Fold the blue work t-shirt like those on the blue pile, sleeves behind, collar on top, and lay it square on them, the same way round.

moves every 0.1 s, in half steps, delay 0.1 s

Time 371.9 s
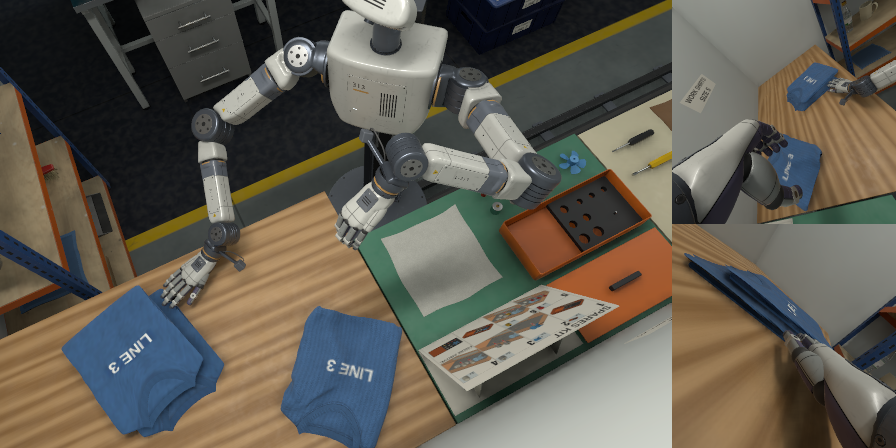C564 R378855368475594477432467435032t556604574i526645594m504656599r482646595l460623585e396790473 L502742371500600499580501560060t515491624i521416626m504416625r488416622l473413610e596731390

R501530502i501497504r500497503
R505528504505502494500m501494507r500497504
R509524506m501493508
R513522508507504492500i500494508m501492509
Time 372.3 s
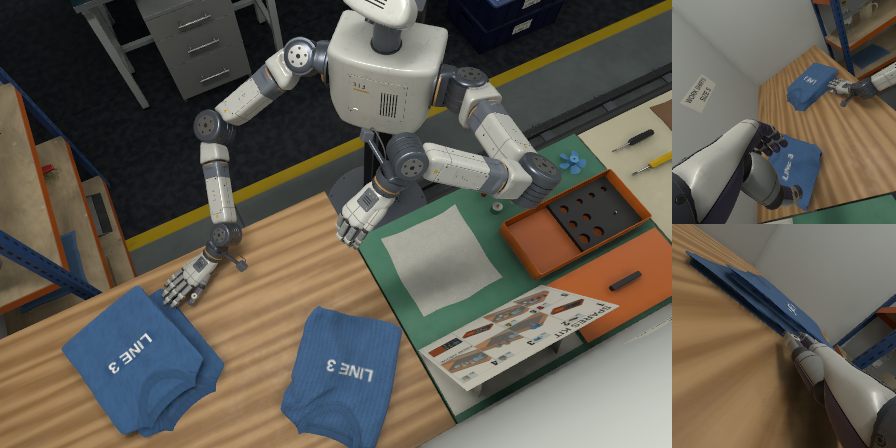C564 R378856368474593476432464436034t556604574i527647592m504658596r482648593l460623585e396791473 L503742371500600499580501560060t515491624i521416626m504416625r488416622l473413610e596731390

R517522510507504492500i500493509m501493509r500495507
R524522515507506492500i500492510m500490512r500494508
R528520517507506492500i500491510e500500497
R532522519507506492500r499493508
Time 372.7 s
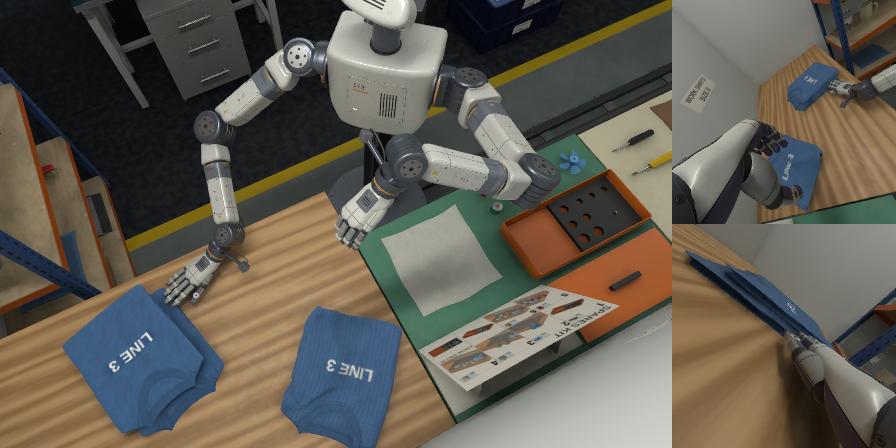C564 R381856369473594477430465438034t556604574i527647592m505658596r483649593l460623585e397791473 L502743370500600499580501560060t515491624i521416626m504416625r488416622l473413610e596731390

R530522520508506491500i500491510m500489513
R530524520508506491500
R530524520508506491500i500490510m501489513r500493508
R532524519508506491500i500490511m500489512r500491509
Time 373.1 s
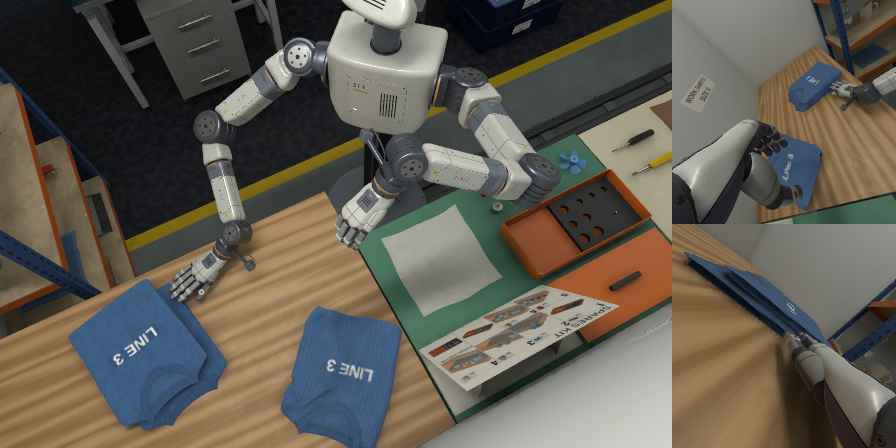C564 R385855371473594478427465441033t556604574i527646593m504657598r482648594l460623585e397791473 L502743370500600499580501560060t515491624i521416626m504416625r488416622l473413610e596731390

R532524519508508491500
R534526519507508490500i500490510m500489512r499491509
R533526520507506490500i500490510m500488512
R533526520507506490500i500490510m500487513r499491509
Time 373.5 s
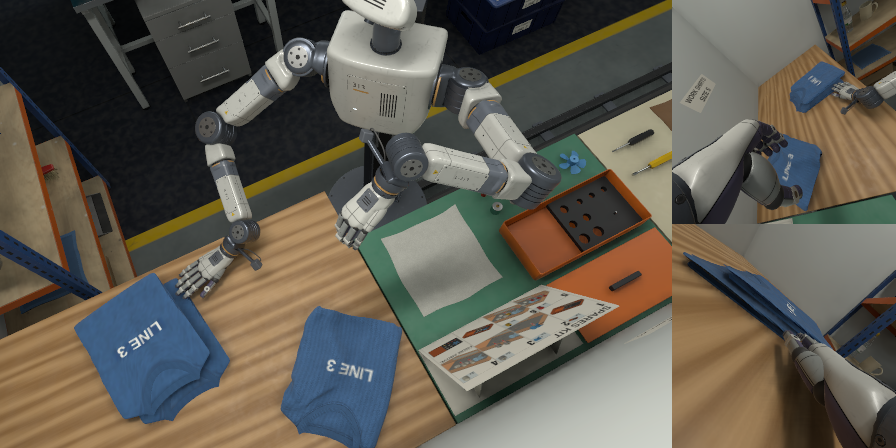C564 R389855373472594480424465444031t556604574i527645595m505656599r483646596l460623585e397793473 L502743370500600499580501560060t515491624i521416626m504416625r488416622l473413610e596731390

R533528520510506490500i500490510m500487513
R533528520510506490500i500490510m500486513r500491510
R533528520509506488500i500490511m500486514r499492509
R534528522509508488500i500489511m500485514r499491510
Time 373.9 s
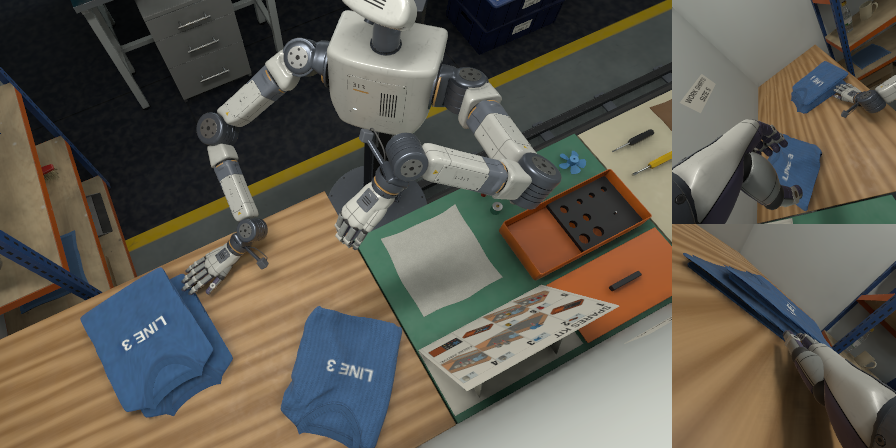C564 R394854376472594481422466447030t556604574i527644596m505655600r482645597l460623585e398794473 L502742371500600499580501560060t515491624i521416626m504416625r488416622l473413610e596731390

R533528520509508488500r499491509
R525530516m500485514
hold
Rm500485514
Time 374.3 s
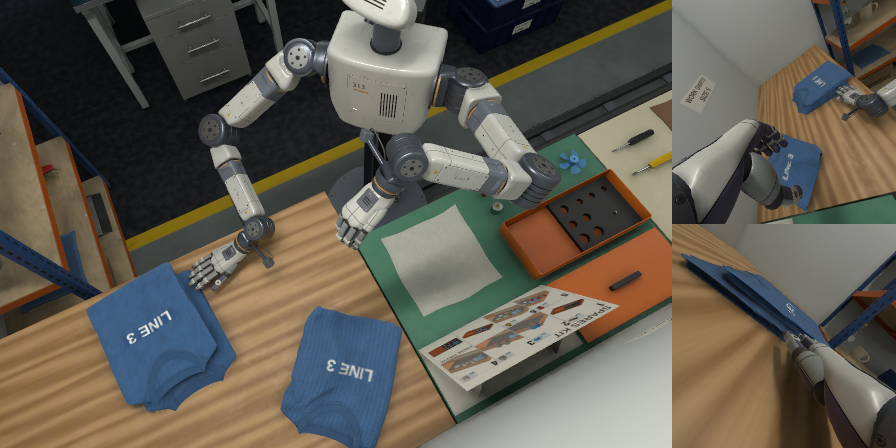C564 R398854378471594483420466451029t556604574i527643597m505654601r483644598l460623585e399795473 L502742371500600499580501560060t515491624i521416626m504416625r488416622l473413610e596731390

hold
Ri499490510
R517530512m499485515
R530530520508504487500
R539530526508508487500e508508497
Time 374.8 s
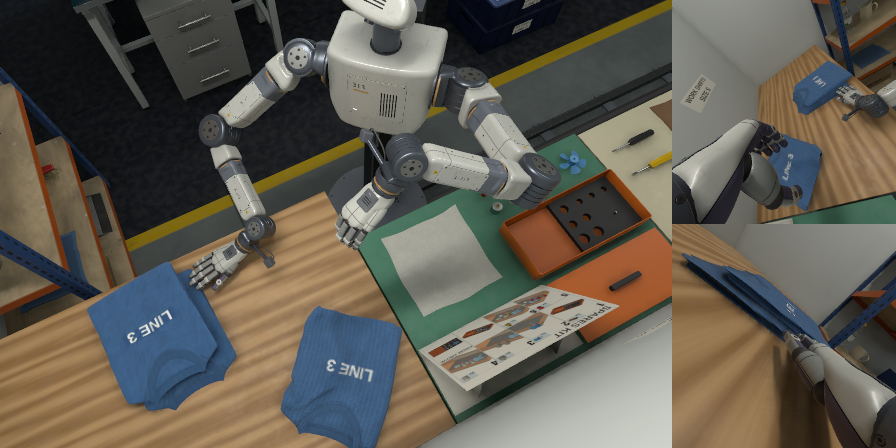C564 R399854379471594483420466451030t556604574i527643597m504654601r482644598l460623585e399795473 L502743370500600499580501560060t515491624i521416626m504416625r488416622l473413610e596731390

R543530528509508488500i499490509
R542530526509508488500r499492508
R545530527508508487500i499491509m499485514
R545530527508508487500
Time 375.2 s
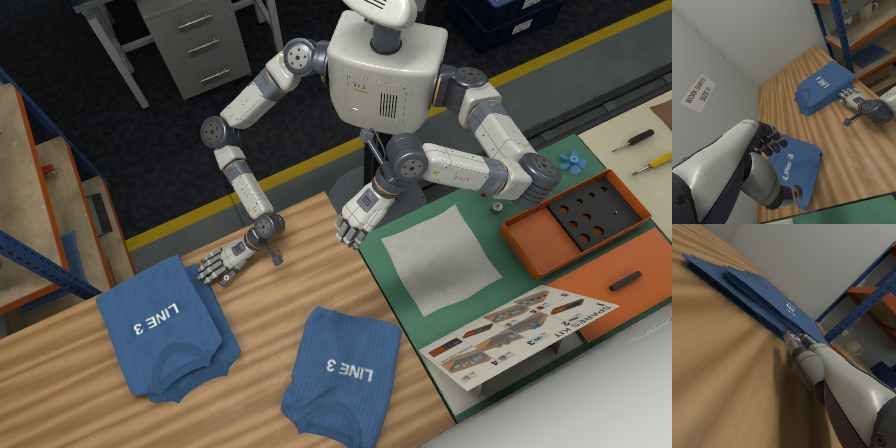C564 R405854382471594484417467455030t556604574i527643597m504654601r482644598l460623585e400796472 L502742371500600499580501560060t515491624i521416626m504416625r488416622l473413610e596731390

R543530528508508487500r499492507
R543530528508508487500
R543530528508508487500
R543530528508508487500m500484515
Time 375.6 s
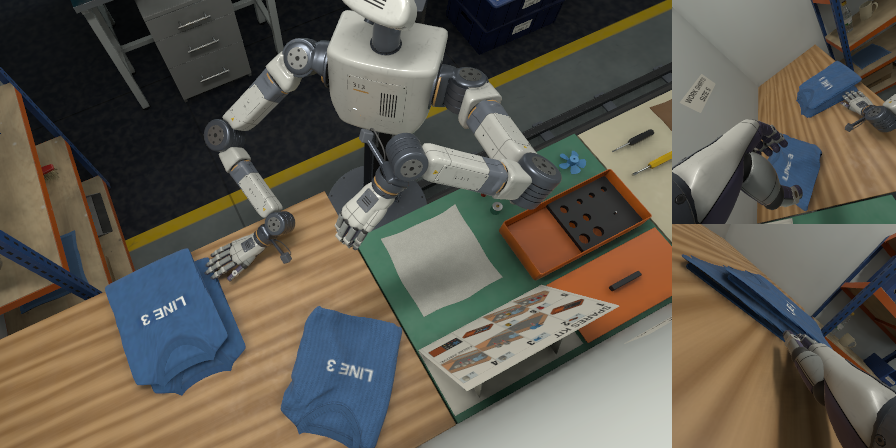C564 R411854386470594486415467459030t556604574i527643597m504654601r482645597l460623585e402799471 L502743370500600499580501560060t515491624i521416626m504416625r488416622l473413610e596731390

R542530526508508487500r499493508
R545528527508508487500
R545528527508508487500m499483515r499491509
R544528525508508487500r499492509e515514494
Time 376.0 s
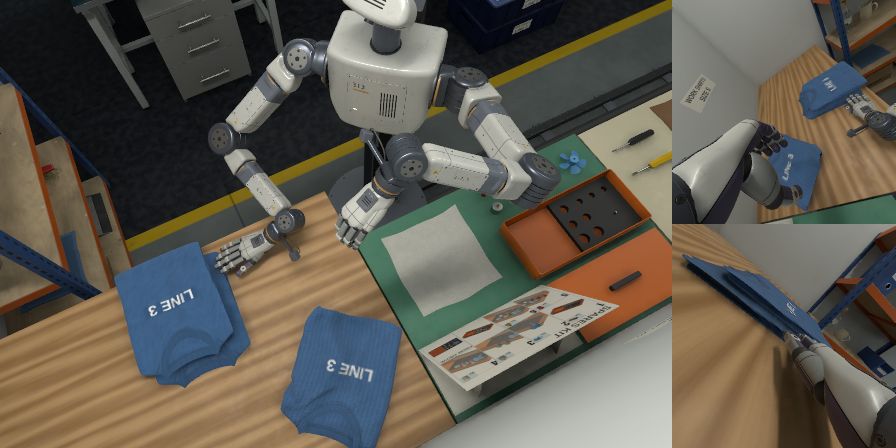C564 R418854389470595487413467463030t556604574i527644597m505655601r482645597l460623585e405801470 L502742370500600499580501560060t515491624i521416626m504416625r488416622l473413610e596731390

R547528523508508487500m499482516
R550528520508510487500
R552528519506510485500r499493507
R552528519506510485500r499492508
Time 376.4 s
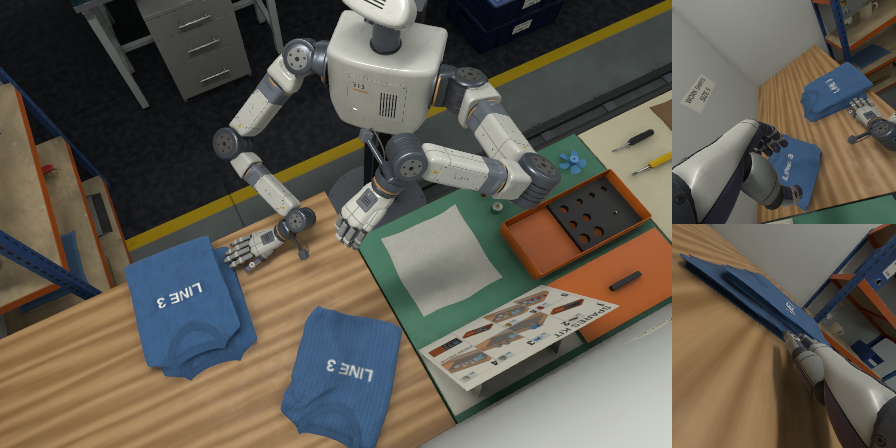C564 R426854392470595489410468469030t556604574i527644597m504654600r482645597l460623585e409805467 L502742371500600499580501560060t515491624i521416626m504416625r488416622l473413610e596731390

R552528519506508485500
R552528519506508485500m499481517r499492508
R550526517506508485500
R552526516506508485500e518500477
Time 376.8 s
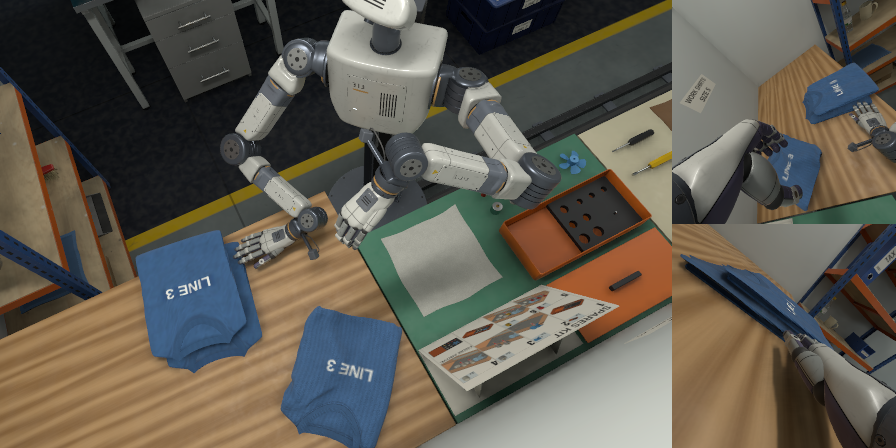C564 R434854395470595491409468475030t556604574i527644597m504654600r482645597l460623585e414808465 L502742371500600499580501560060t515491624i521416626m504416625r488416622l473413610e596731390

R552528513506508485500m499480518r499491508e499458446
R548528514506508485500e488418417
R545526516506508485500r500491509e496420421
R542526519506508485500i500489510r500490510e506440441
